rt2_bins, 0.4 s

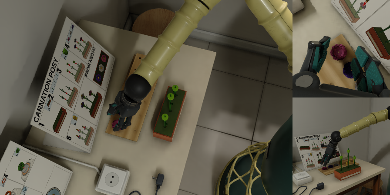R 754 42 75, 33 27 -90, 64 -77 1, 57. Base. Camera 451 449 1382, 16 -37 -92, -95 -30 -4

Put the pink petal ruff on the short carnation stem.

0 129 129 125 128 128 128 124 128 128 128
